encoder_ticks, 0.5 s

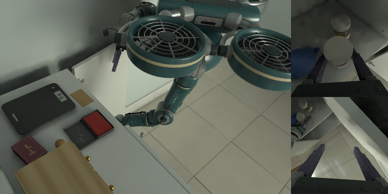R joints 60 39 -66 122 -116 89 70, 322 -75 749, 20 23 -95, 10 -97 -21, 80. L joints 6 8 -11 60 -23 -24 -137, 423 242 504, 71 14 -69, 20 -98 0, 57. Torso joints 391. Camera 208 901 1556, -5 -69 -72, -99 -5 11
2726,2487,1293,3434,725,3063,2847,80,2122,2136,1920,2732,1787,1774,488,57,391

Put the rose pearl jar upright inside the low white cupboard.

2725,2487,1293,3432,725,3061,2845,80,2189,2094,1977,2565,1676,1864,546,47,390
